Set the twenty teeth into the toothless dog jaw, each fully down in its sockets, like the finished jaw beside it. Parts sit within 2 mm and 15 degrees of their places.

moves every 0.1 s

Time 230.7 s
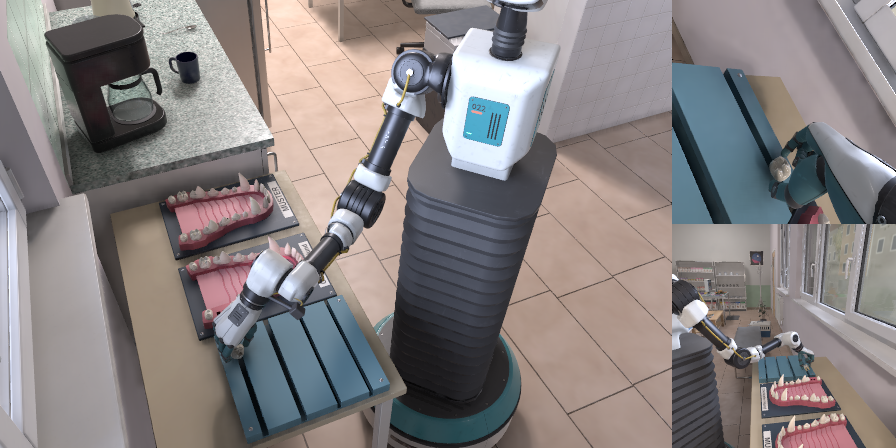C544 R443781442486598511434499425021t515522624i515573625m506543575r490540566l479539560e515738517

Rt500505500i500496500
Ri500496500
Rt500501500i500499500
Rt500505499i500495499m500500498r500500498l500500499
Rt501507498i501493498m500500497r500500497l501500497
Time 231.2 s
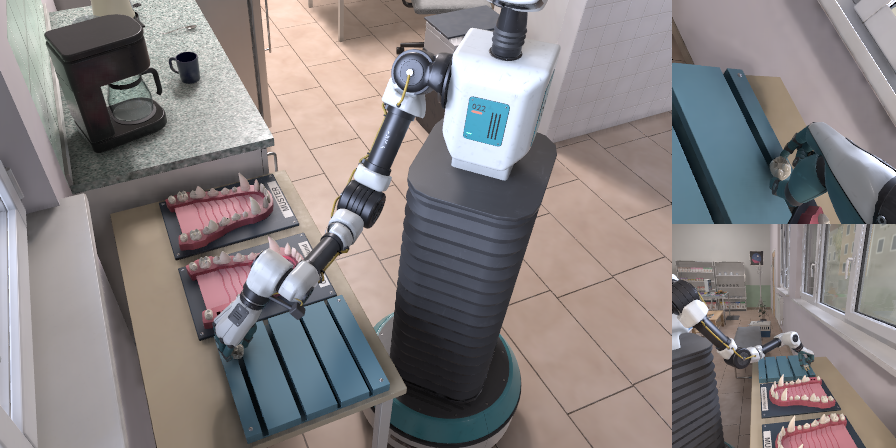C544 R443781442486598511434499425017t515525625i515570625m506544573r490540565l479539559e515738517

Rt501508498i501492498m500500497r500500497
Rm500500497r500500497l501500497
R502497501m500500497r500500497
R502495501m500500497r500500497l500500498
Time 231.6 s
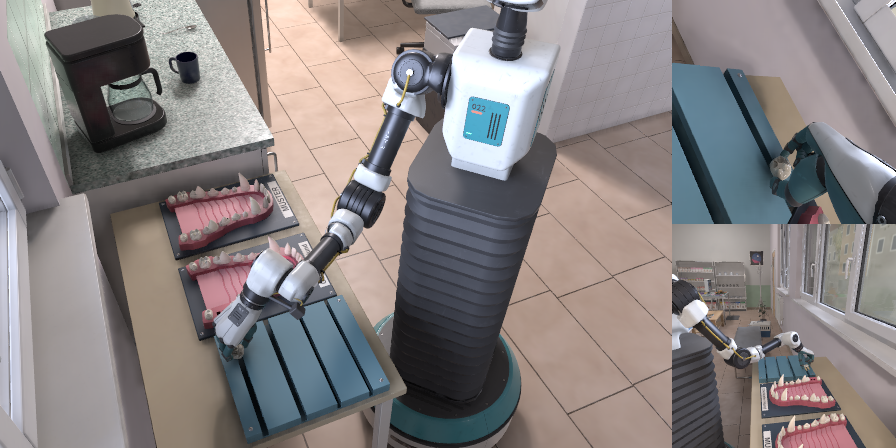C544 R443780443486598511434499425017t515525624i516569625m507544569r490540561l479539556e515738517

R501493501m500500497r500500497l500500498
R501487500
R501481500m500500497r500501498l500501498
R501476500
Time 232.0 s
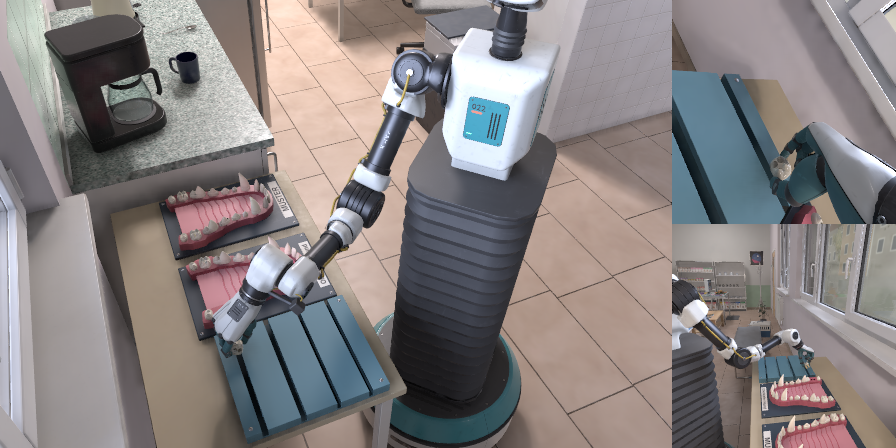C544 R443776443486598511434499425017t515525624i516569625m507544566r491540559l479540553e515738517

R501474501
R501472501m500501499r499501499l500501499
R501472501
R501474501
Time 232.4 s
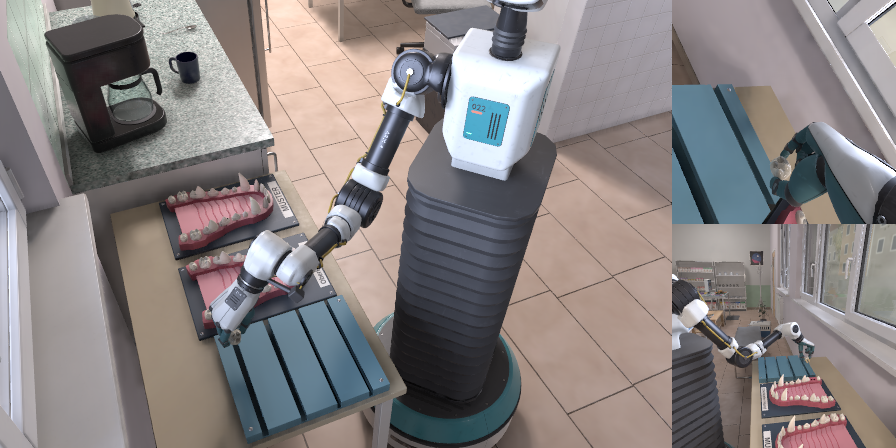C544 R443766443486598511434499425017t515525624i516569625m507545564r490541558l478541552e513737517

R501476500
R502483500
R502489500
hold
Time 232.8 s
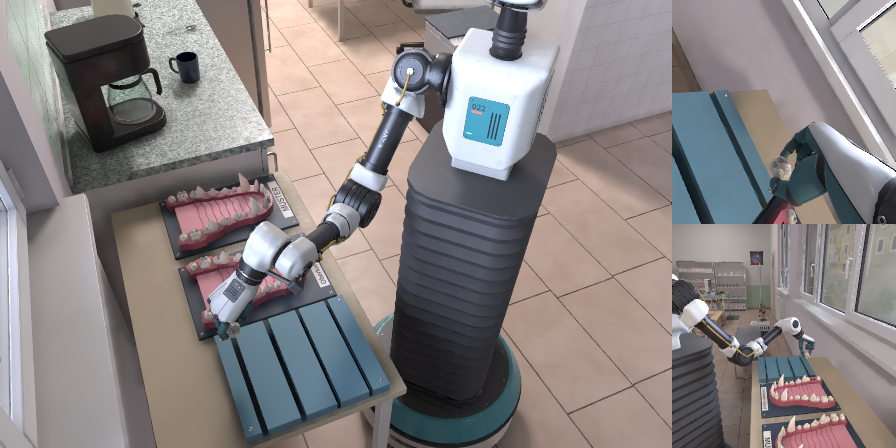C544 R443761443486598511434499425017t515525624i516569625m507545564r490541558l478541552e512736515

hold
hold
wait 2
R503492493495511496500
R506488486490522491500
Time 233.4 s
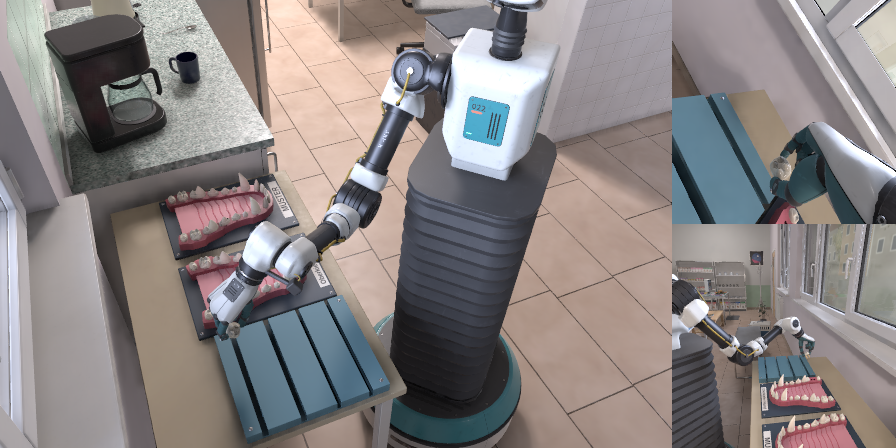C544 R443759441490599508428499430017t515525624i516569625m507545564r490541558l478541552e512735515

R510487479484530488500
R512493477482533488500
R513497476480535490500
R513500477479535492500
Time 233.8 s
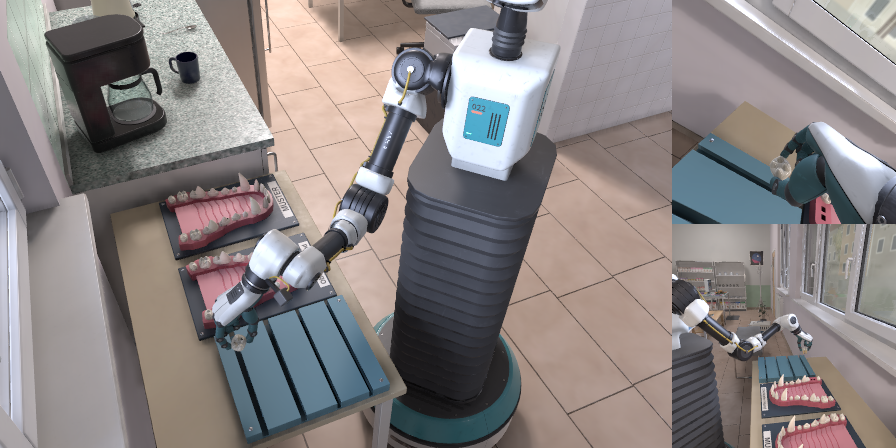C544 R448758431504599485405499468017t515525624i516569625m507545564r490541558l478541552e516733508

R513506479478535495500
R513512480478535497500
R512518485478535500500
R510522489478534502500
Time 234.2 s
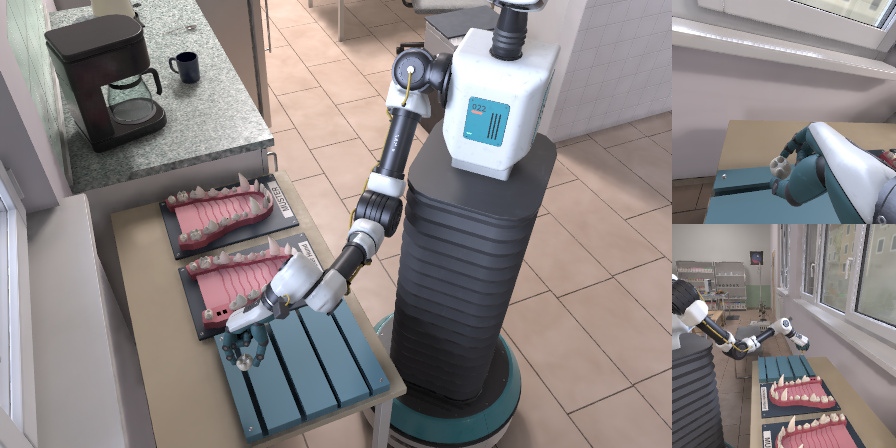C544 R451763423492590458401498515017t515525624i516569625m507545564r490541558l478541552e524734505

R508525495480532504500
R506524497482529505500
R505524500486522505500
R504522500490516504500
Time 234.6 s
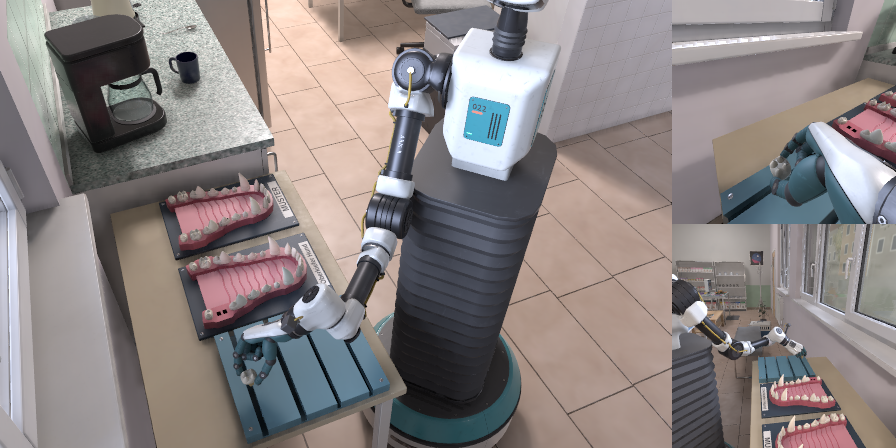C544 R453773421470579446412499548017t515525624i516569625m507545564r490541558l478541552e531735503

R501514501494509503500
R501506500
R501501501
R501499501
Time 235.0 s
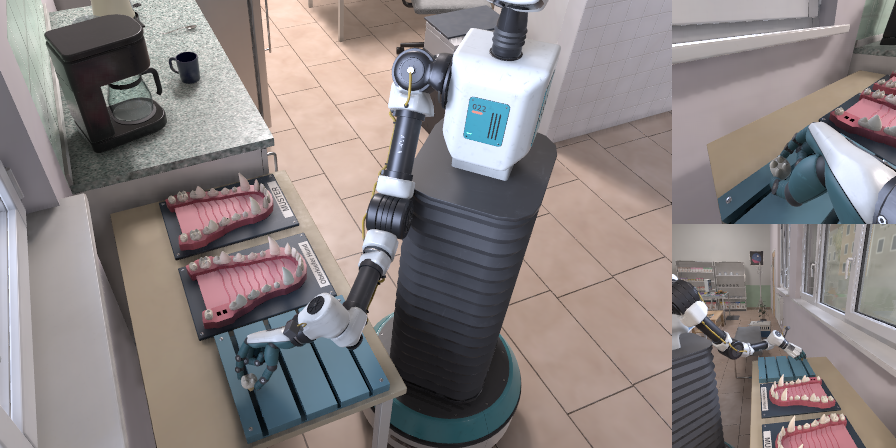C544 R452776421465576445415499553017t515525624i516569625m507545564r490541558l478541552e531734503

hold
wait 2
R501498500501501500500
R501499500505502500500
R502500499508503501500
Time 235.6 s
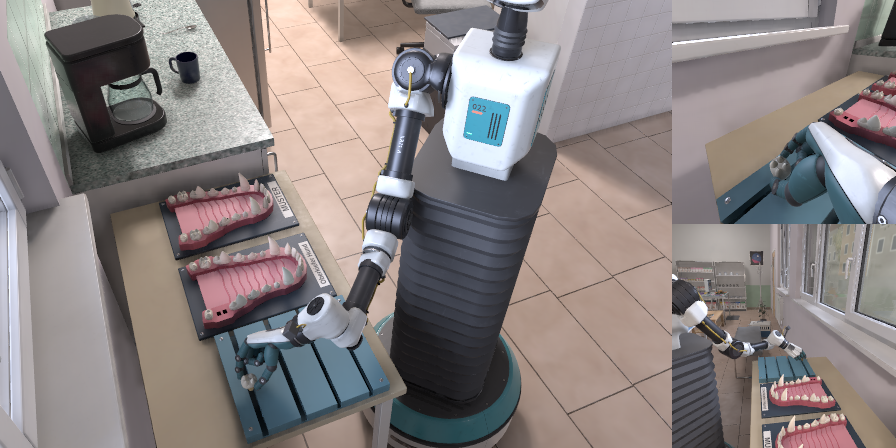C544 R452776421465577447416498554017t515525624i516569625m507545564r490541558l478541552e530734502

R502502499507502501500
R502504500
R501504501
R501504501
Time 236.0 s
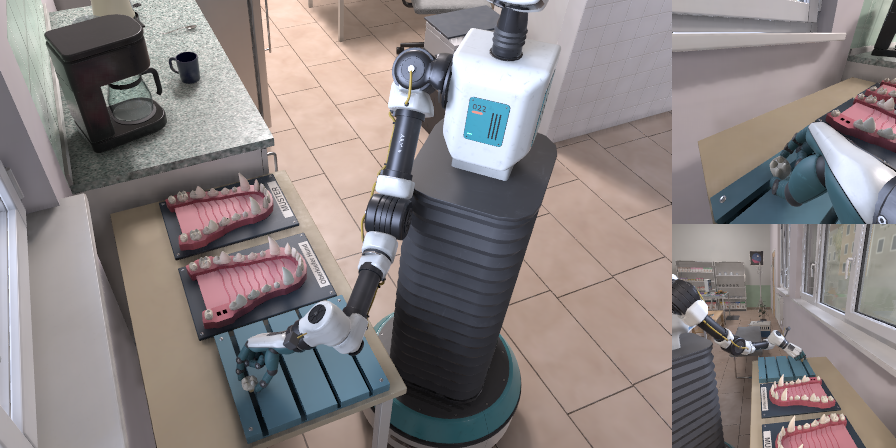C544 R452778421463580453417494555017t515525624i516569625m507545564r490541558l478541552e530731499

R501504501
R502505500
R501505500
R501505500
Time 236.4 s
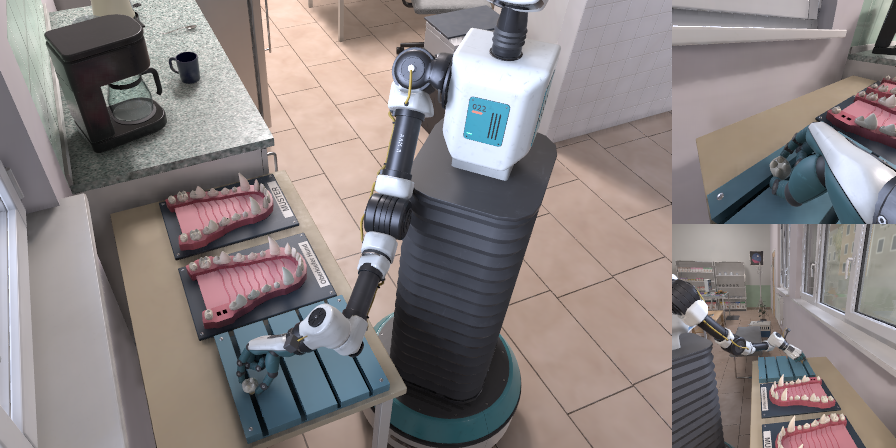C544 R453781421463580453417494555017t515525624i516569625m507545564r490541558l478541552e529731499

R501504501
R502503501
hold
R501498500t499507499i500493499r500501500
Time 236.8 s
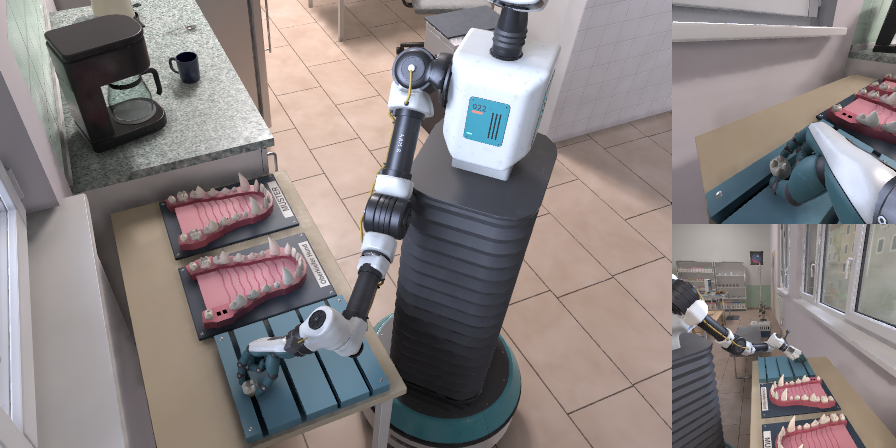C544 R453782421463580453417494555017t516525624i516570625m507545564r490541558l478541552e529731499

hold
hold
hold
hold
